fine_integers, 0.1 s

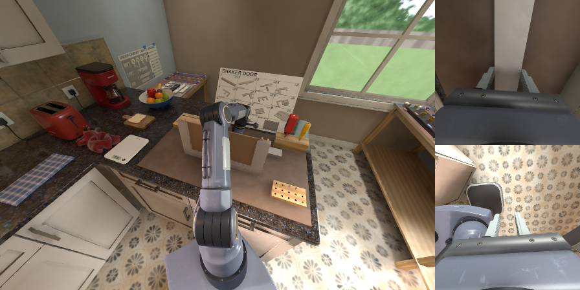R 202 -329 1125, -1 0 -100, 0 -100 0, 32. L 408 634 957, 0 1 -100, -71 -70 0, 57. Base. Head 65 45. Camera 6 76 1594, 30 64 -70, 91 -42 0
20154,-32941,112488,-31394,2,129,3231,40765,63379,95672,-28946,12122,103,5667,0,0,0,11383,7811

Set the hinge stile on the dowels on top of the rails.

20145,-32959,112491,-31375,2,116,3231,40828,63219,98876,-28938,12041,74,4683,6,0,-2,11361,7811
